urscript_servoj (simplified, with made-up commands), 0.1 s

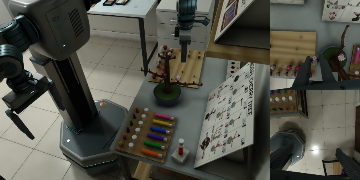R joints 98 80 -78 135 105 -103 57, 382 -399 288, 0 0 -100, 0 -100 0, 128. L joints 105 41 -109 104 99 -78 85, 602 230 196, 0 0 -100, 43 -90 0, 25. Torso joints 688. Camera 950 -577 868, -46 54 -71, 82 55 -11
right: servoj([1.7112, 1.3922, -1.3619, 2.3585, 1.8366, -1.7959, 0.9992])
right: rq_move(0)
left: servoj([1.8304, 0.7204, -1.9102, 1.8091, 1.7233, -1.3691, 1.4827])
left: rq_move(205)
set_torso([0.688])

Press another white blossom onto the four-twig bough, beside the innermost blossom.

right: servoj([1.7134, 1.3928, -1.3601, 2.3578, 1.8402, -1.7974, 0.9988])
left: servoj([1.8210, 0.5588, -1.8884, 1.6584, 1.7666, -1.3699, 1.5195])
left: rq_move(255)
set_torso([0.687])
